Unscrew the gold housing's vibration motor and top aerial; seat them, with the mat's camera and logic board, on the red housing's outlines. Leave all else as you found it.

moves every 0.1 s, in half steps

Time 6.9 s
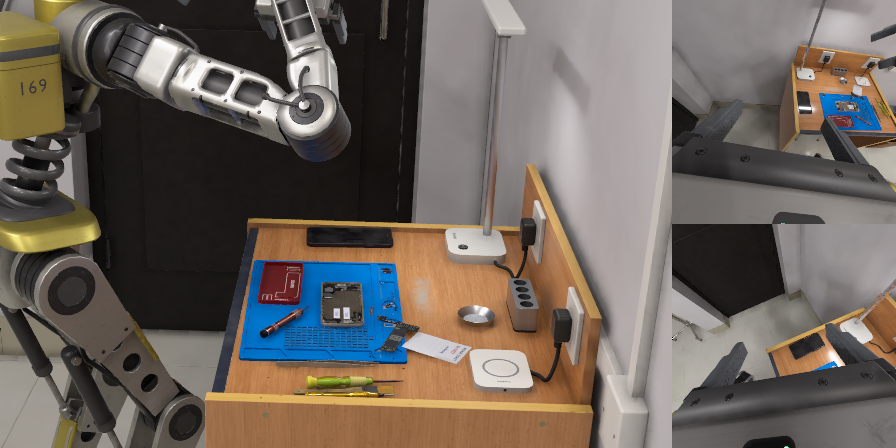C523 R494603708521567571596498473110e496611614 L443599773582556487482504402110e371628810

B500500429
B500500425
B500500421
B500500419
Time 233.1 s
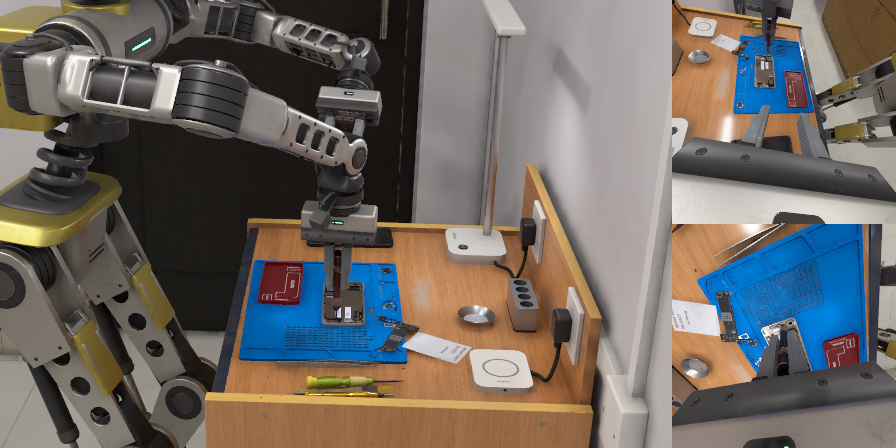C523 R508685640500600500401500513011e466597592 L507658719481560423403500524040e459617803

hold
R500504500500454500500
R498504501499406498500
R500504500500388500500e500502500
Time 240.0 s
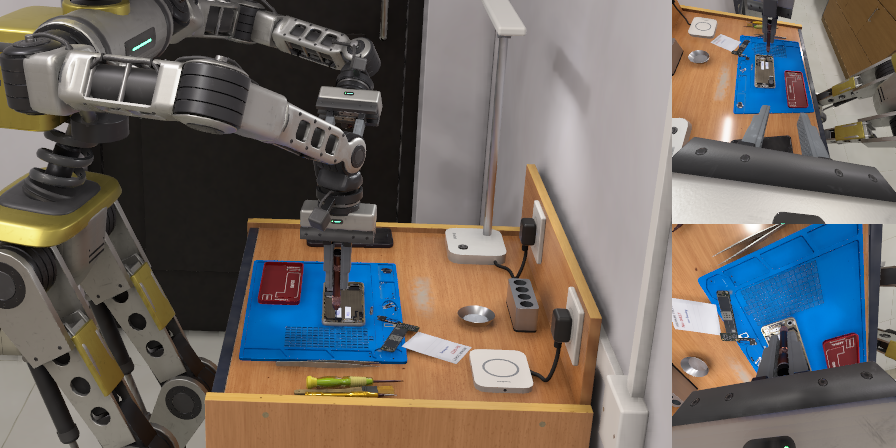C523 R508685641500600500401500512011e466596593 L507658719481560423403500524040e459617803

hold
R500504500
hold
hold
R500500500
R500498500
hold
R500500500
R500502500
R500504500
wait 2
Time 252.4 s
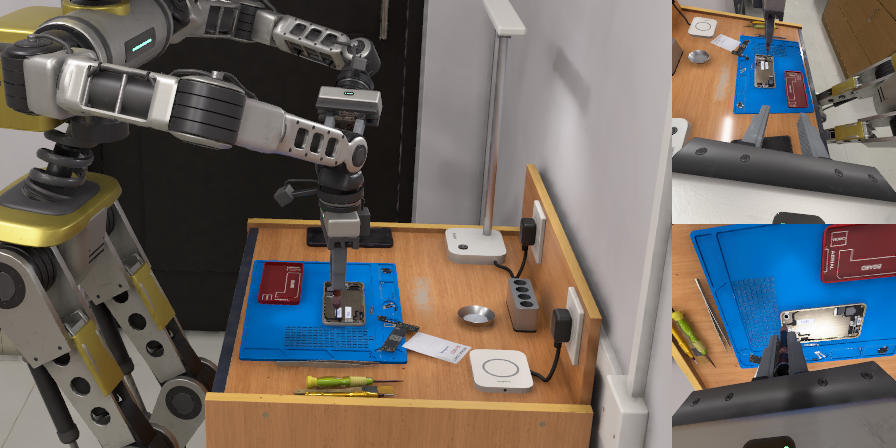C523 R508684640500600500493500600011e465600590 L507658719481560423403500524040e459617803

R500498500500586500500
R500500500500606500500e501494502
R500500500500612500500
R500500500500612500500
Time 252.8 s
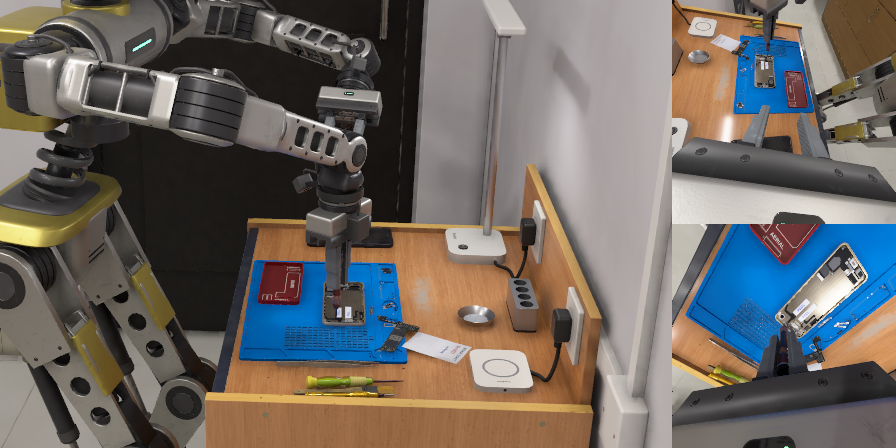C523 R508684640500600500556500583011e465600591 L507658719481560423403500524040e459617803

R500500500500612500500
R500500500500612500500
R500500500500612500500e501492502
R500500500500612500500
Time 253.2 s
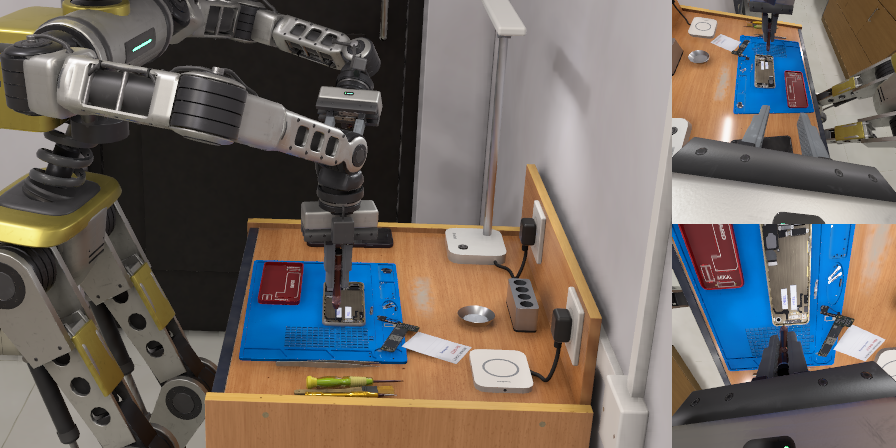C523 R508684640500600500600500504011e465599591 L507658719481560423403500524040e459617803

R502500499500612500500
R502500499500612500500
R500500500500612500500
R498500501499612498500e501490502
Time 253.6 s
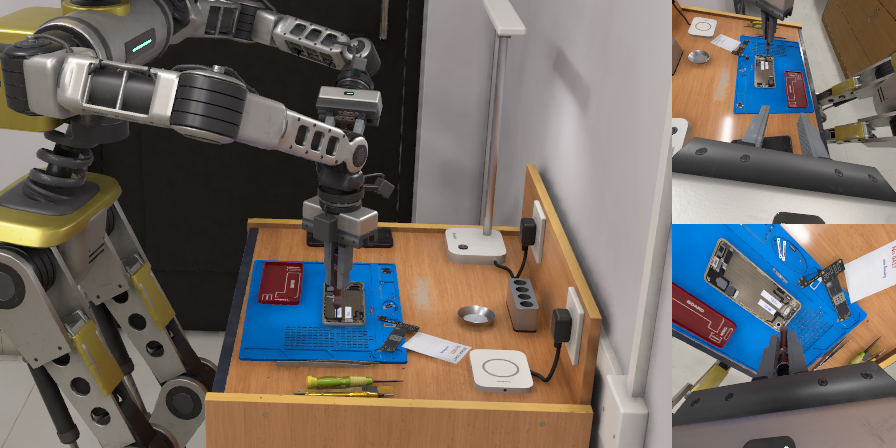C523 R508684640500600500571500429011e465599591 L507658719481560423403500524040e459617803

R498500501499612498500
R500500500500612500500
R502500499501612502500
R500500500500612500500
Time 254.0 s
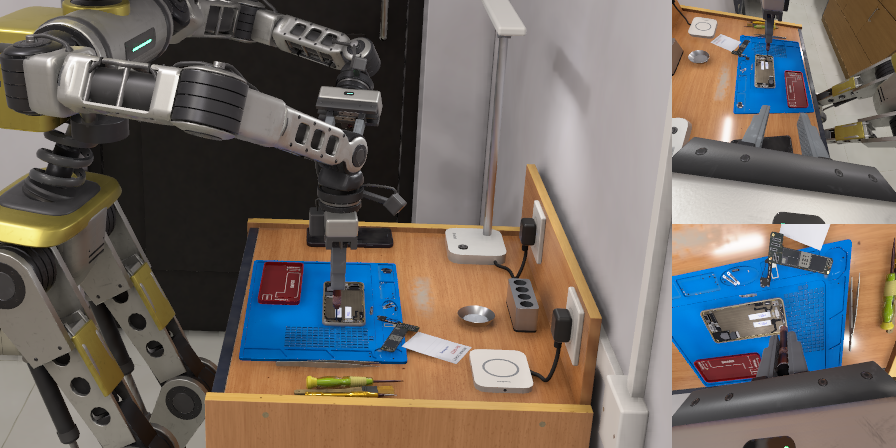C523 R508684640500600500496500400011e465597591 L507658719481560423403500524040e459617803

R500498500500612500500e501486504
R500498500500612500500
R500500500500612500500
R498502501500612500500
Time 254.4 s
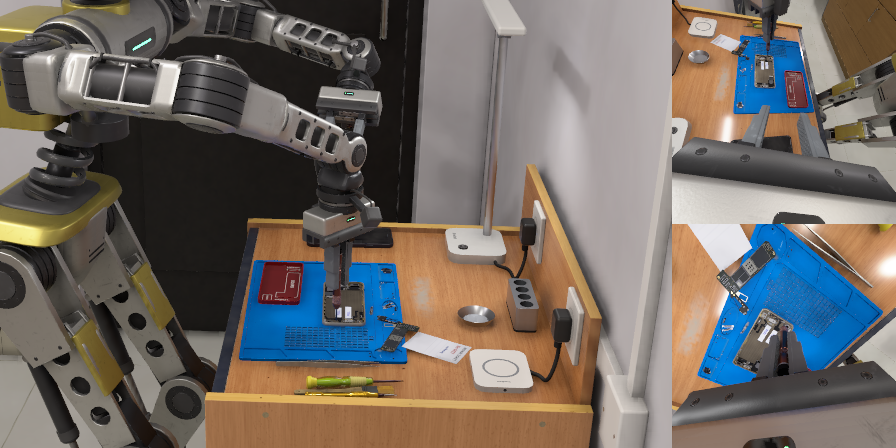C523 R508684640500600500430500428011e466595592 L507658719481560423403500524040e459616803

R500500500500612500500
R500500500500612500500
R500500500500606500500
R500500500500568500500
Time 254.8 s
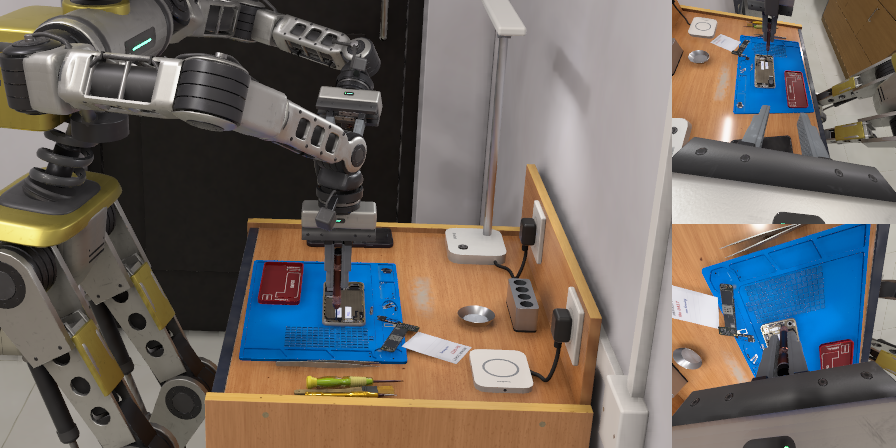C523 R508684640500600500400500508011e466595593 L507658719481560423403500524040e459616803

hold
hold
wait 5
R500502500
R500504500
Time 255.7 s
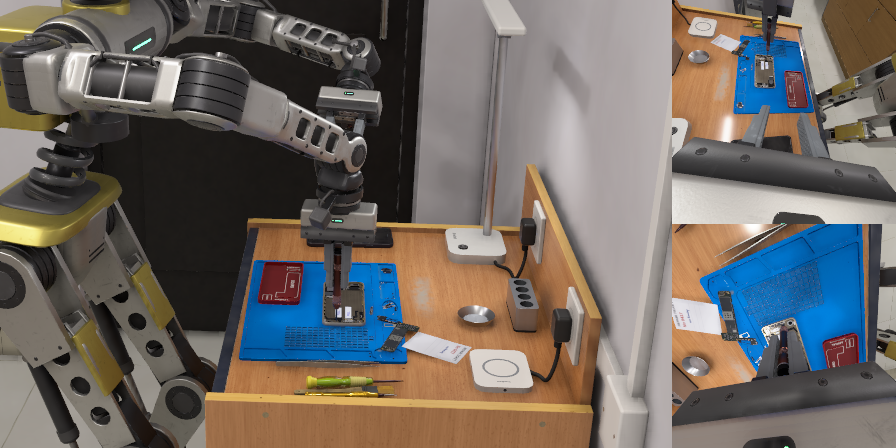C523 R508684640500600500401500512011e466595593 L507658719481560423403500524040e459616803

R500504500
R500504500
R500504500
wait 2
R500500500
R501498502
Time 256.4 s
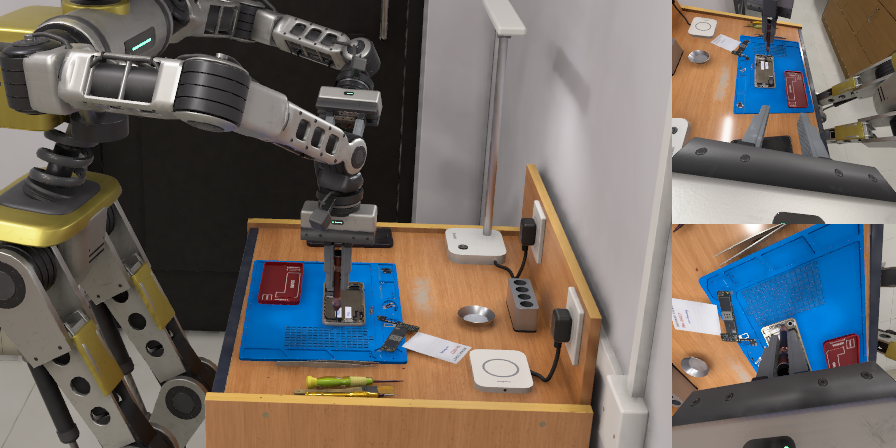C523 R508685640500600500401500512011e466595593 L507658719481560423403500524040e459616803

Re501494504
R500500500
R500504500
hold
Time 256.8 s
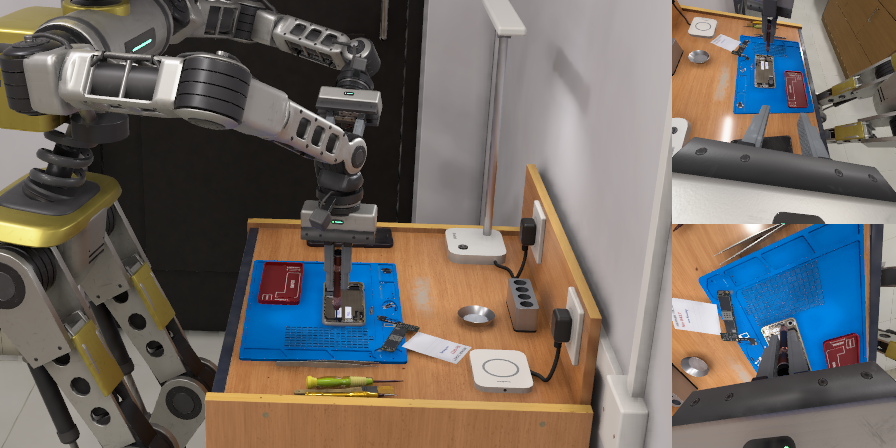C523 R508685640500600500401500512011e466594593 L507658719481560423403500524040e459617803

R500504500
hold
hold
R500504500500456500500
R500504500500410500500
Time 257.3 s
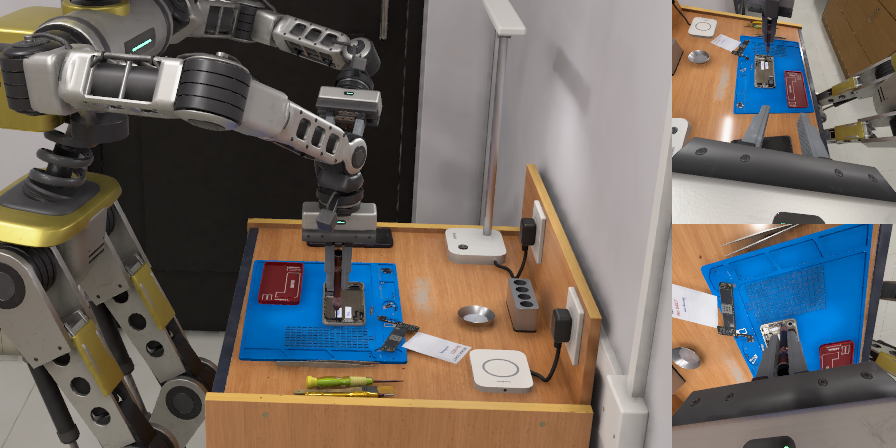C523 R508685641500600500400500490011e466595593 L507658719481560423403500524040e459617803

R500504500500390500500
R500504500500386500500
R500504500500386500500
R500504500500386500500e499506498
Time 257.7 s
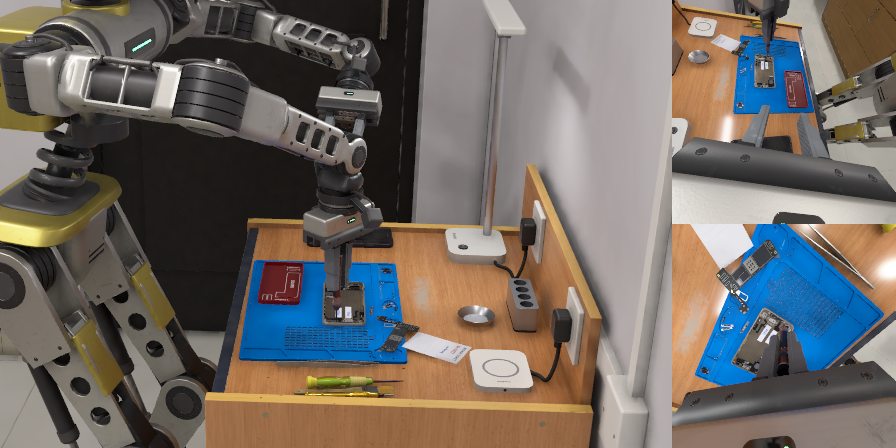C523 R508685641500600500440500420011e466597592 L507658719481560423403500524040e459617803

R500504500500386500500
R500504500500386500500
R500504500500388500500
R499504498502388499500
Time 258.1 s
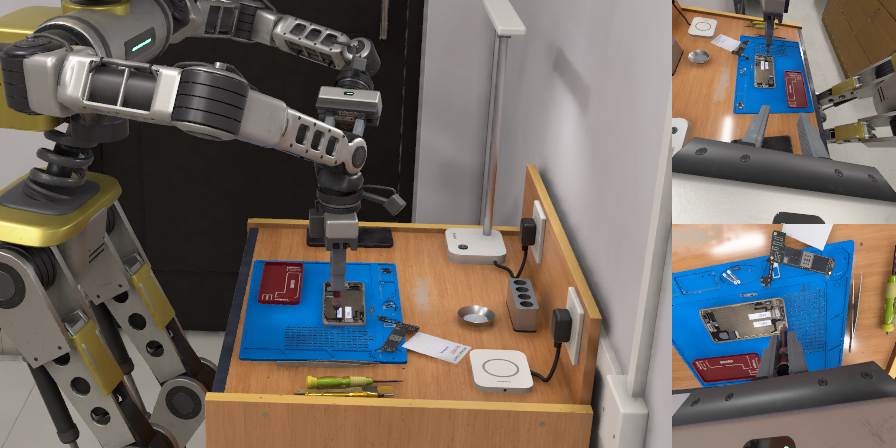C523 R508685640500600500518500402011e465598592 L507658719481560423403500524040e459617803

R499504498502386499500e499502498
R500504500500386500500
R500504500500386500500
R500504500500386500500
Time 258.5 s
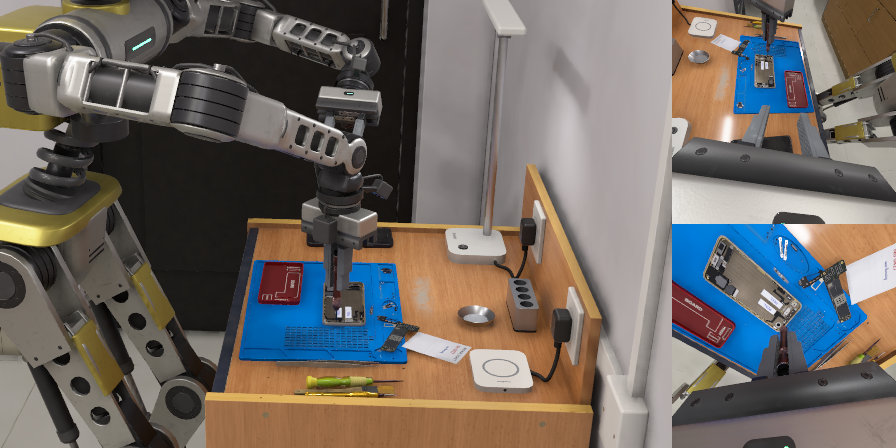C523 R508685640500600500579500438011e465598591 L507658719481560422403500524040e459616803

R500504500500386500500
R500504500500386500500
R500504500500388500500
R500504500500388500500e500504500
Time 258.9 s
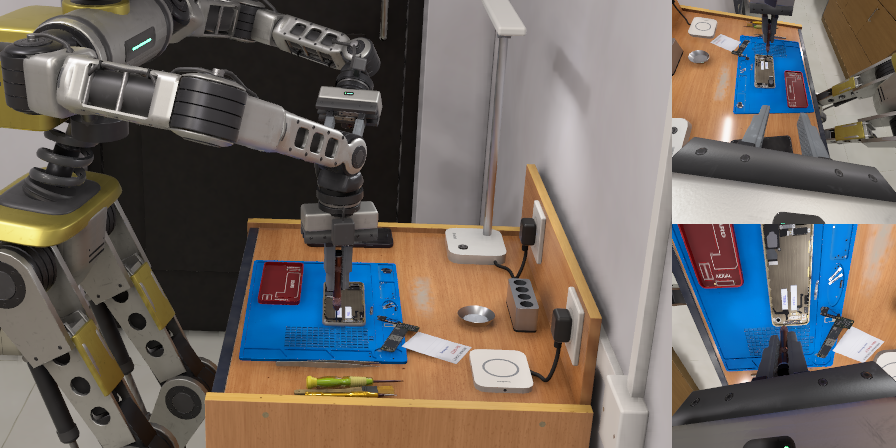C523 R508685640500600500596500526011e465600591 L507658719481560423403500524040e459616803

R500504500500386500500
R498504501500386500500
R498504501500386500500
R500504500501386502500e503504501
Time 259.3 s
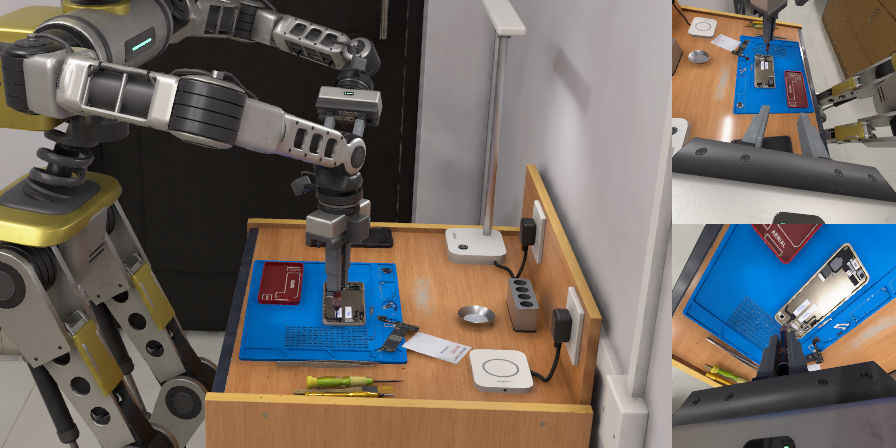C523 R508685640501600500545500589011e465600590 L507658719481560423403500524040e459616803

R500504500501386502500
R498504501500394500500
R498504501500432500500
hold
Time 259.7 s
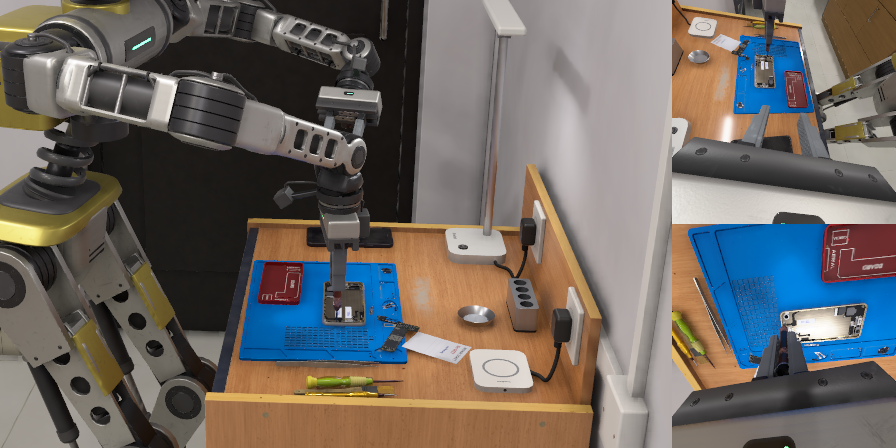C523 R508685640500600500487500599011e465601590 L507658719481560423403500524040e459616803

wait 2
R498502501
R498500501
R500496500
R500494500500506500500
R500496500500546500500
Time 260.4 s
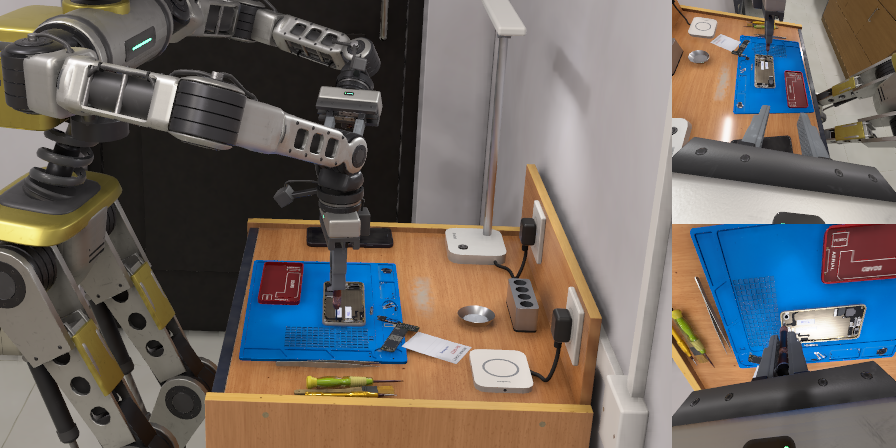C523 R508684640500600500487500599011e465600590 L507658719481560423403500524040e459616803

R500498500500588500500e501490504
R500500500500608500500
R501500502500610500500
R500500500500612500500
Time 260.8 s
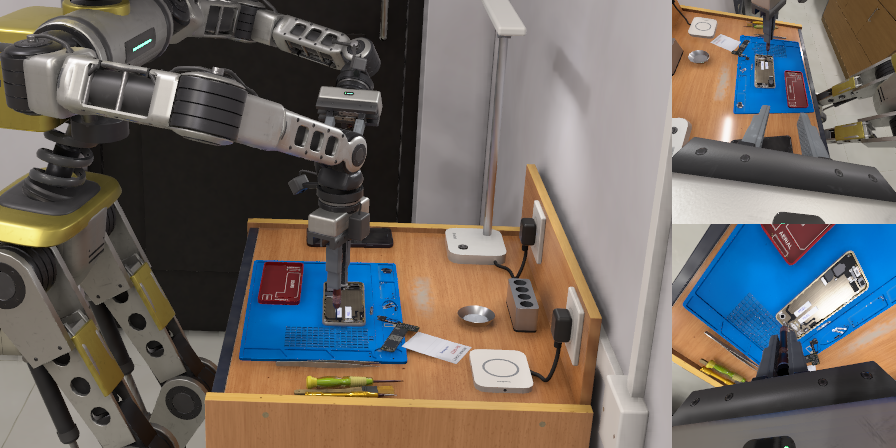C523 R508684640500600500556500583011e465599591 L507658719481560423403500524040e459617803

R500500500500612500500
R500500500500612500500
R500500500500612500500e501492502
R500500500500612500500
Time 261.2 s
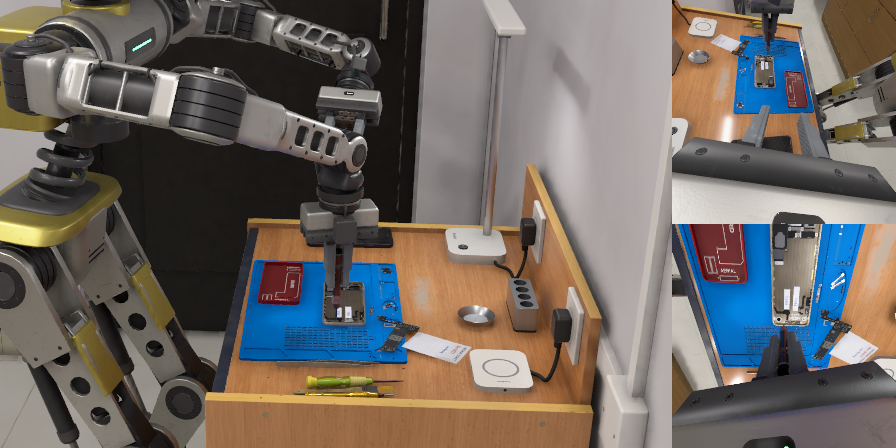C523 R508684640500600500597500524011e465599591 L507658719481560423403500524040e459617803

R503498501500612500500
R500500500500612500500
R500500500500612500500
R499500498500612500500e501488504
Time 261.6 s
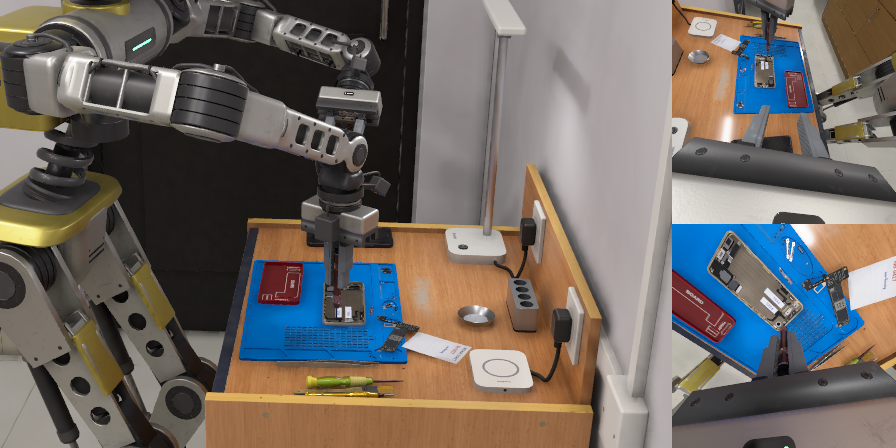C523 R508684641500600500577500437011e465598591 L507658719481560423403500524040e459616803

R499500498500612500500
R500500500500612500500
R500500500500612500500
R500500500500612500500
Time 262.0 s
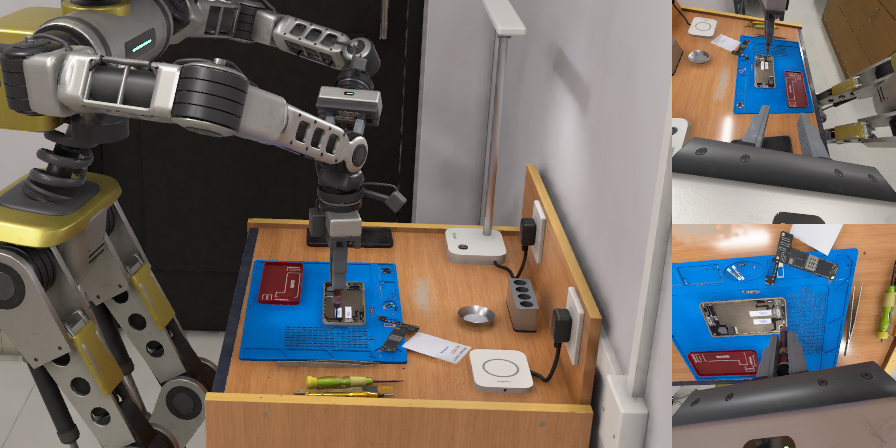C523 R508684640500600500516500401011e465596592 L507658719481560423403500524040e459617803

R498500501500612500500
R498500501500612500500
R500500500500612500500
R501500502500612500500e502488506
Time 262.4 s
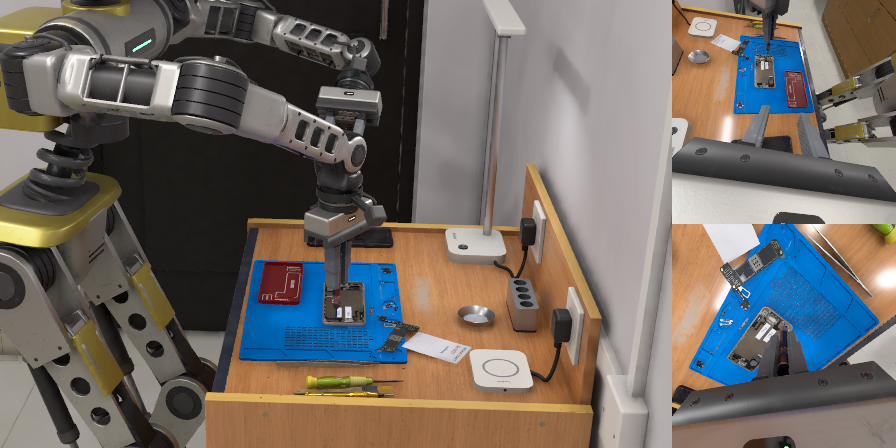C523 R508684640500600500430500428011e465596592 L507658719481560423403500524040e459617803

R501500502500612500500
R500500500500612500500
R501500497501606502500
R502500499501566502500
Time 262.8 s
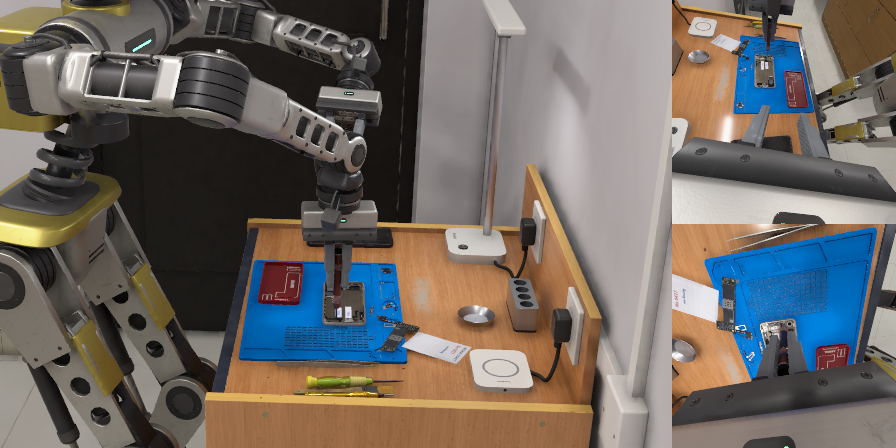C523 R508684640500600500400500501011e466594593 L507658719481560423403500524040e459617803

R500500500500524500500
hold
hold
R500500500500500500500
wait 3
R500502500
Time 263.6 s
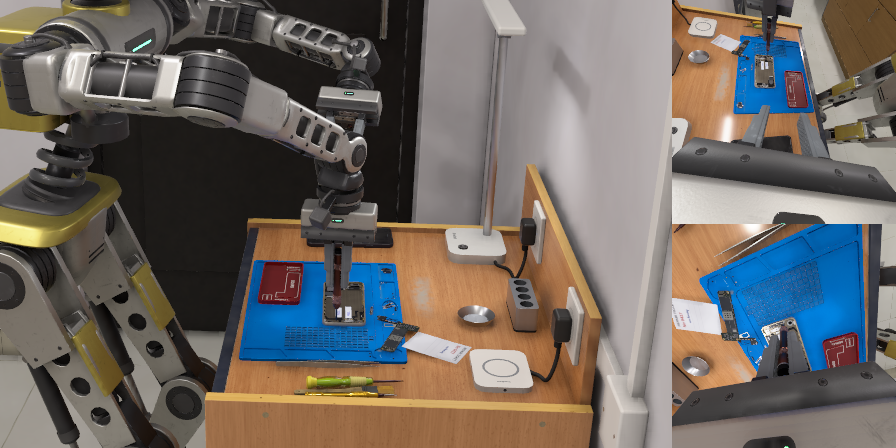C523 R508684640500600500401500512011e466594593 L507658719481560423403500524040e459617803

R500504500
R500504500
R500504500
R500504500
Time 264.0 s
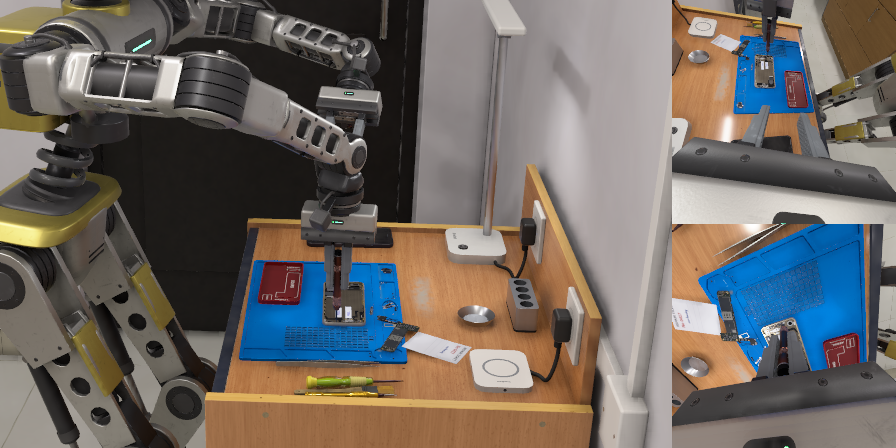C523 R508685640500600500401500512011e466594593 L507658719481560423403500524040e459617803

hold
hold
R500504500500454500500
R500504500500408500500
R500504500500390500500e499504498
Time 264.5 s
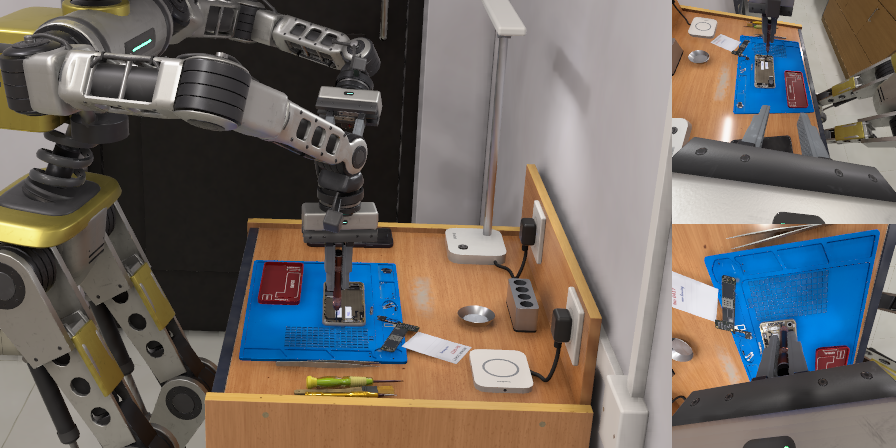C523 R508685640500600500401500490011e466595593 L507658719481560423403500524040e459617803

R500504500500388500500
R500504500500386500500
R500504500500386500500
R500504500500386500500
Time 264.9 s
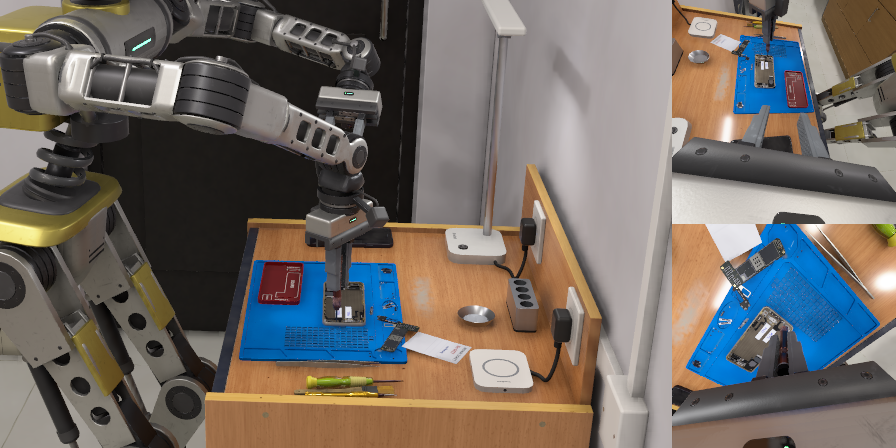C523 R508685640500600500448500414011e466596593 L507658719481560423403500524040e459617803

R500504500500386500500
R500504500502388499500
R500504500502388499500e499504498
R500504500500386500500
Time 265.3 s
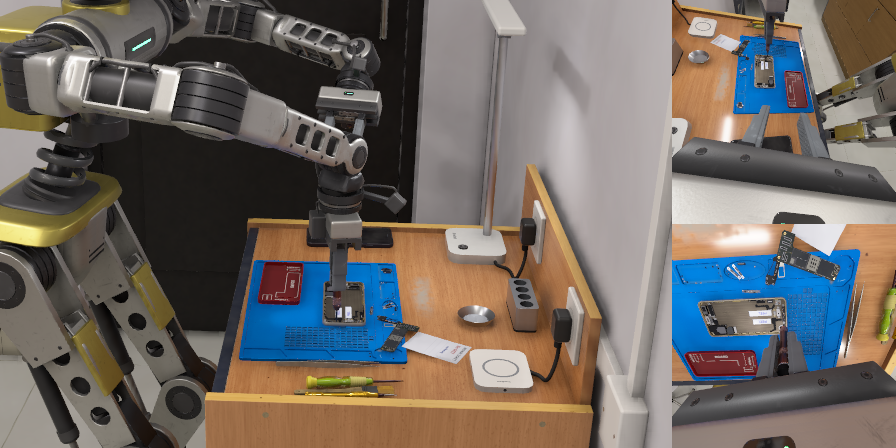C523 R508685640500600500528500404011e465597592 L507658719481560423403500524040e459617803

R500504500500386500500
R500504500500386500500
R500504500500386500500
R500504500500386500500
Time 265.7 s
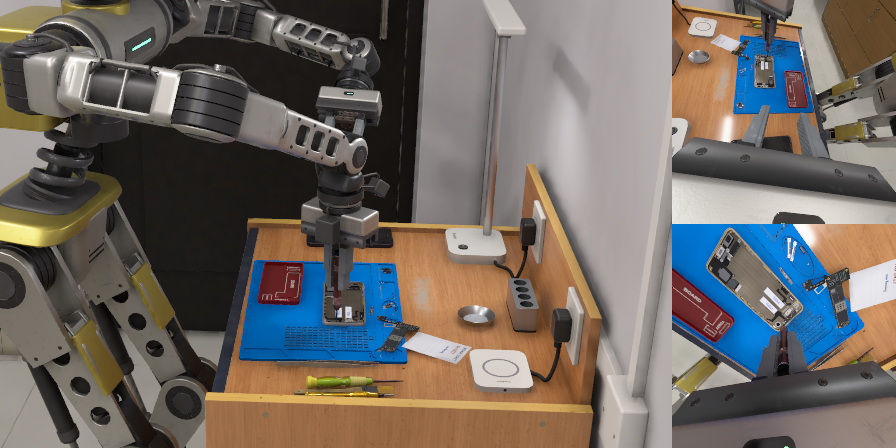C523 R508685640500600500590500456011e465599591 L507658719481560423403500524040e459616803

R500504500502386499500e500500500
R500504500502386499500
R500504500500386500500
R500504500500388500500
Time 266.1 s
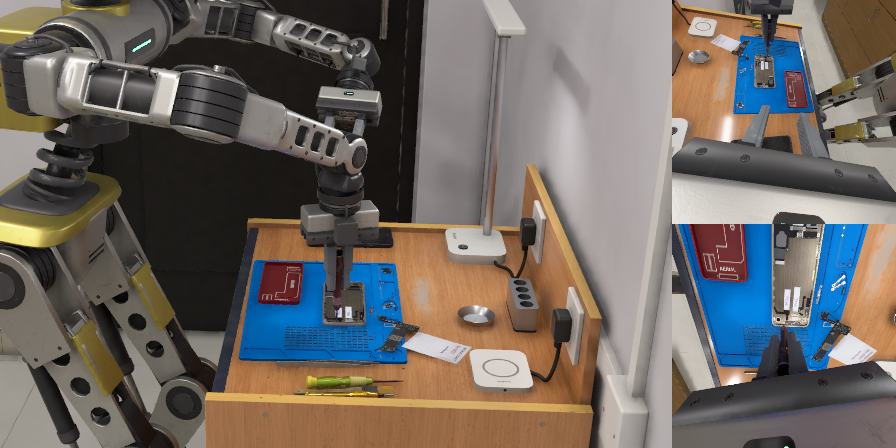C523 R508685640500600500596500527011e465599591 L507658719481560423403500524040e459617803

R498504501500388500500
R498504501500386500500
R498504501500386500500
R498504501500386500500e500502500
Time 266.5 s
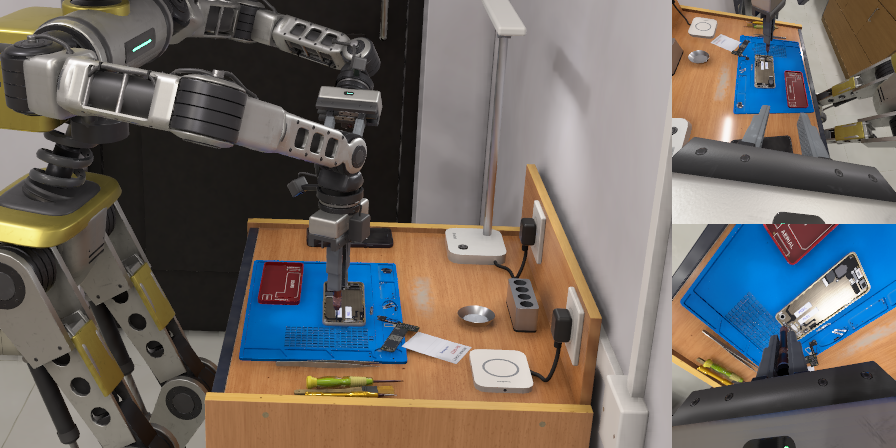C523 R508685640501600500536500593011e465600591 L507658719481560423403500524040e459617803

R500504500501394502500
R500504500501432502500
R500504500500474500500
hold
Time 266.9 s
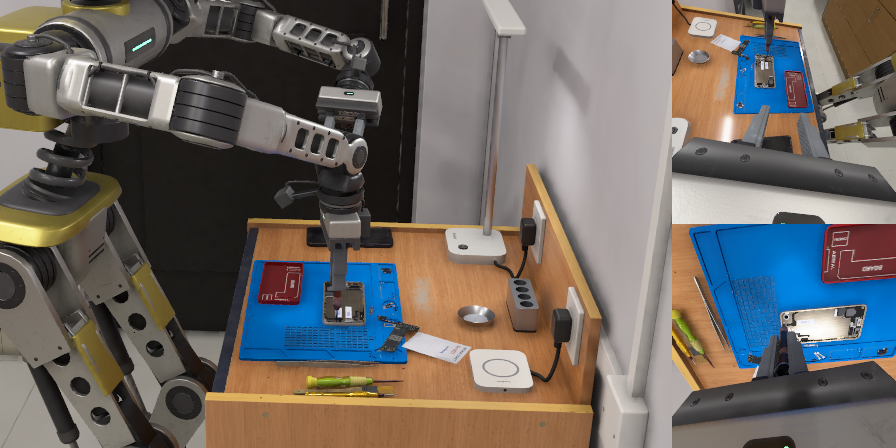C523 R508685640500600500487500599011e465600591 L507658719481560423403500524040e459617803

hold
R500500500
R500498500
R500494500
R500490500500508500500
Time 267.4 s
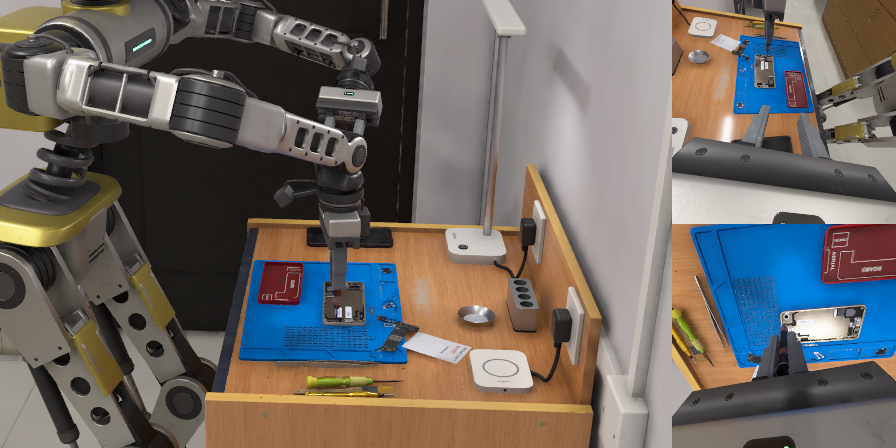C523 R508684640500600500487500599011e465600590 L507658719481560423403500524040e459617803

R500494500500546500500
R500498500500586500500
R500500500500606500500e501492502
R500500500500612500500
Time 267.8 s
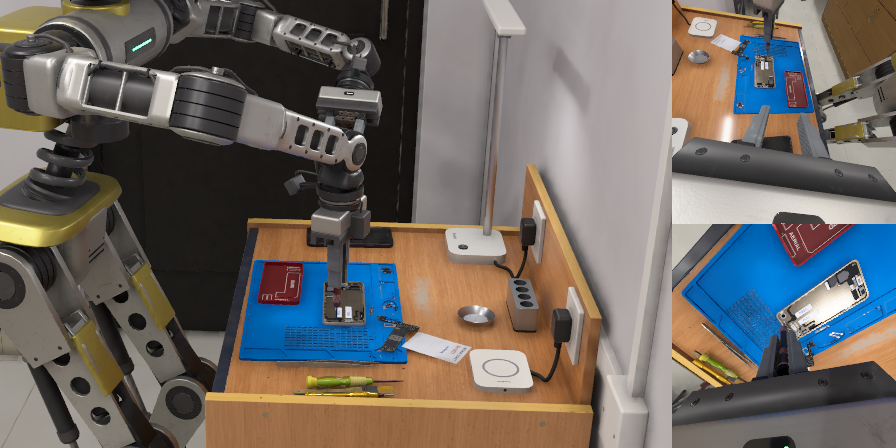C523 R508683640500600500538500592011e465599590 L507658719481560423403500524040e459617803

R500500500500612500500
R500500500500612500500
R500500500500612500500
R500500500502612499500e501490502
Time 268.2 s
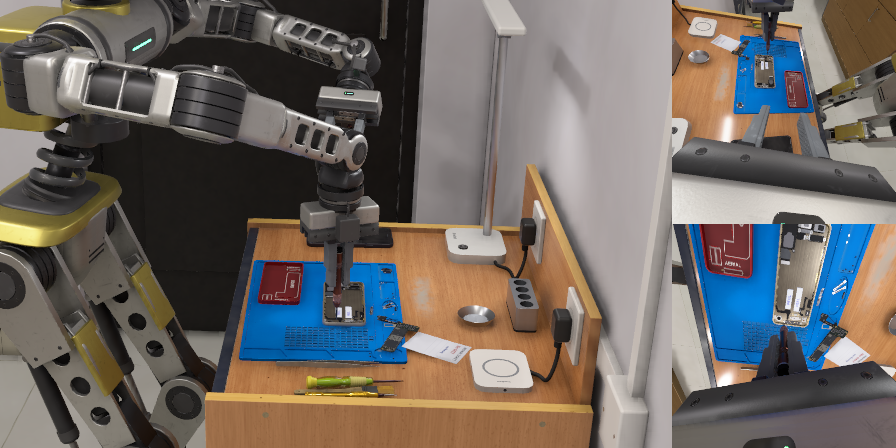C523 R508683640500600500597500525011e465599591 L507658719481560423403500524040e459617803

R500500500502612499500
R500498500500612500500
R500500500500612500500
R500500500500612500500
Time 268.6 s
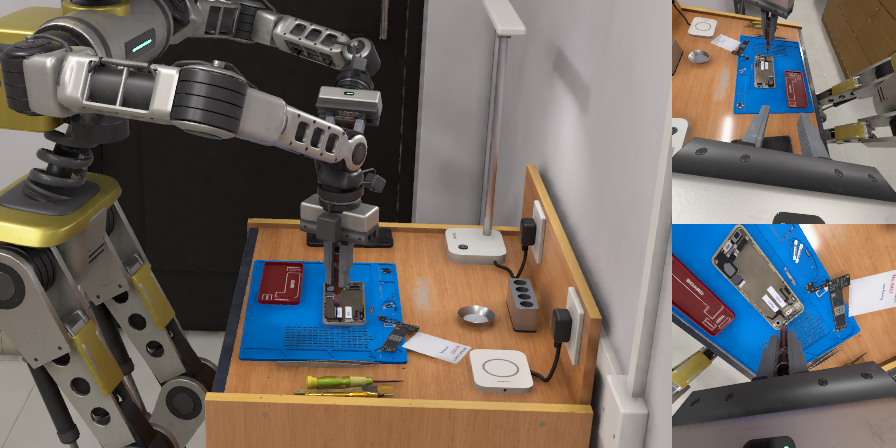C523 R508683640500600500589500454011e465597591 L507658719481560423403500524040e459617803

R500500500500612500500
R500500500500612500500e504492507
R500500500500612500500
R500500500500612500500
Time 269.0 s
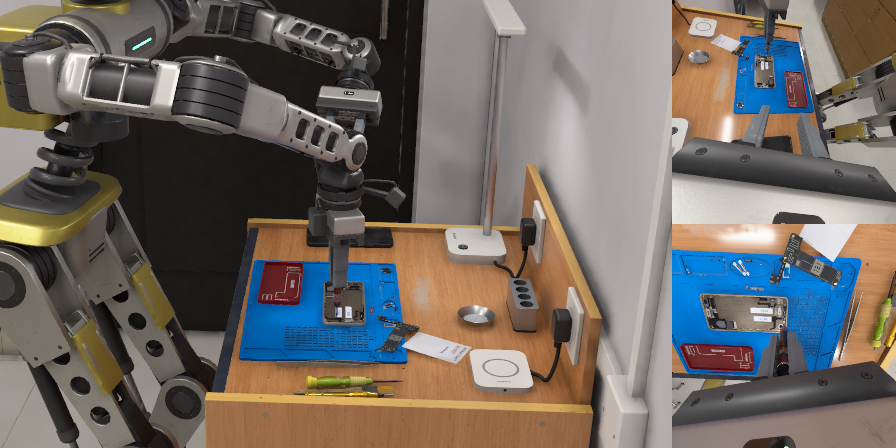C523 R508683640500600500516500401011e465596592 L507658719481560423403500524040e459616803

R498500501500612500500
R500500500500612500500
R500500500500612500500e502490506
R500500500500612500500
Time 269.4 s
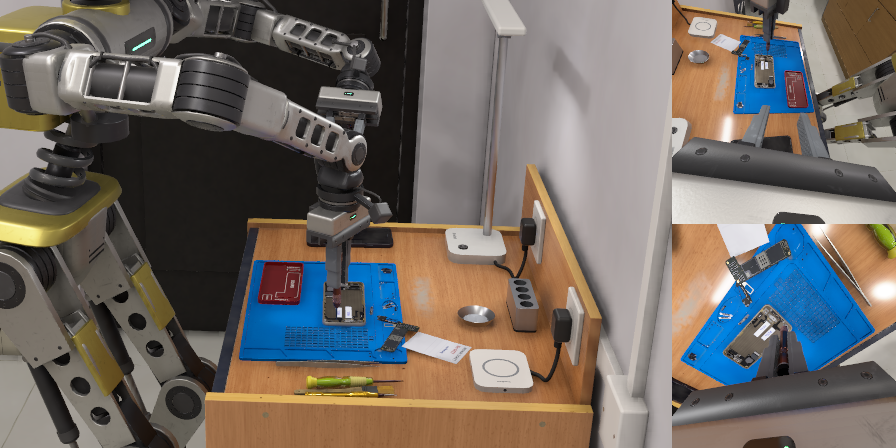C523 R508683640500600500438500421011e466595592 L507658719481560423403500524040e459617803

R501498502500612500500
R500500500500612500500
R500500500500614500500
R500500500500606500500e502488506
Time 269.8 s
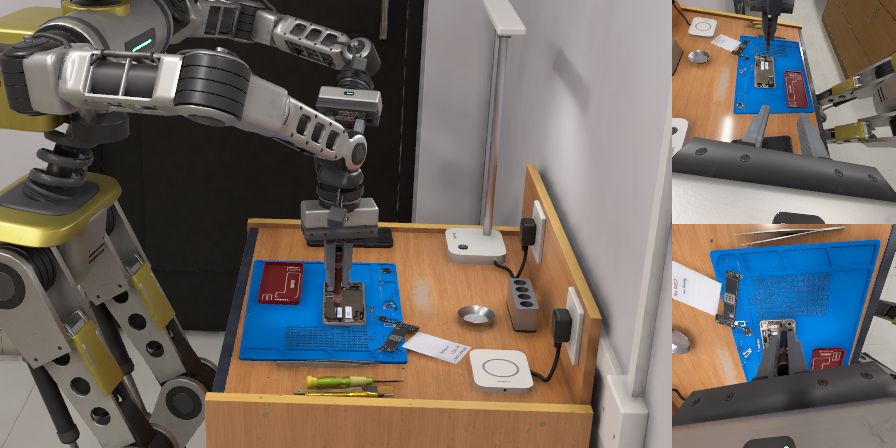C523 R508683641500600500400500492011e466593593 L507658719481560423403500524040e459617803

R500500500500566500500
R500500500500524500500
hold
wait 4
R500502500
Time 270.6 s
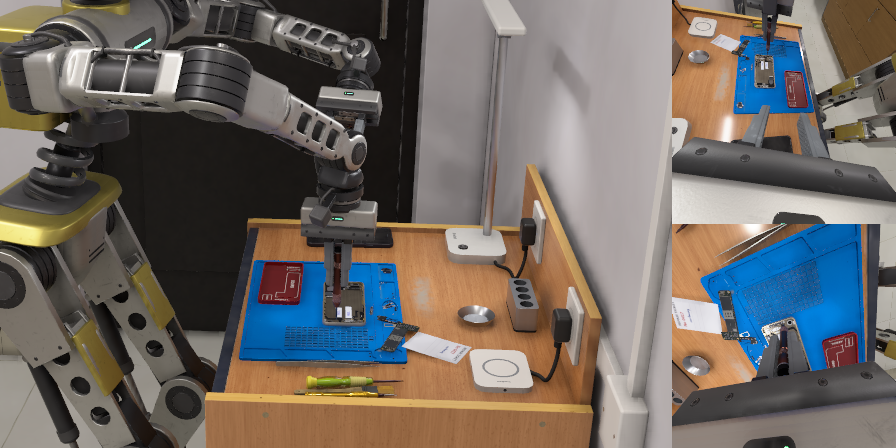C523 R508683641500600500401500512011e466592594 L507658719481560423403500524040e459616803

R500506500
R500508500
hold
R500504500
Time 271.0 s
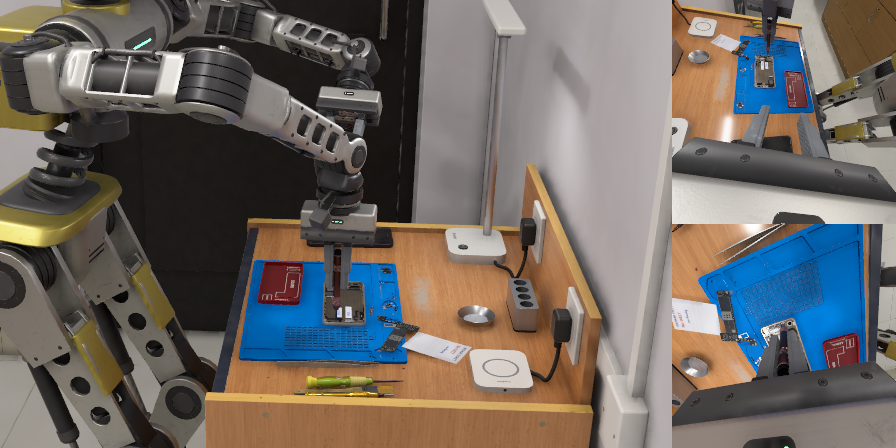C523 R508685641500600500401500512011e466593594 L507658719481560423403500524040e459616803

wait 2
R500500500
R500498500
hold
R502500499
R502502499
R501504502
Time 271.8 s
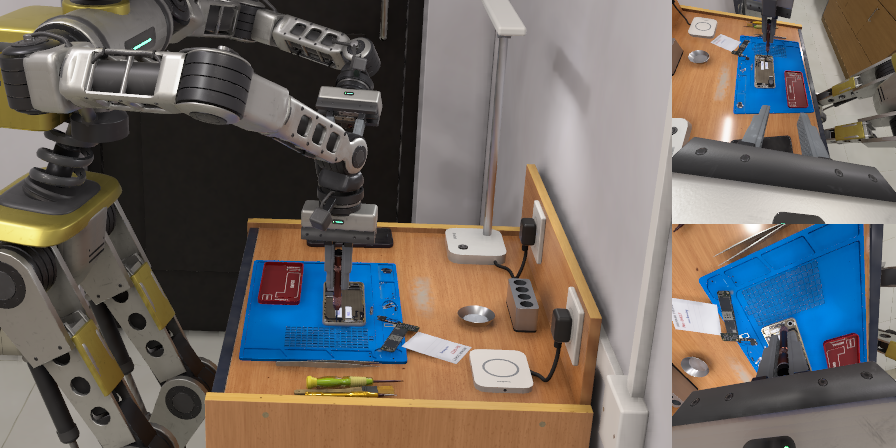C523 R508685640500600500401500512011e466593594 L507658719481560423403500524040e459616803

hold
hold
hold
R497504499502456499500
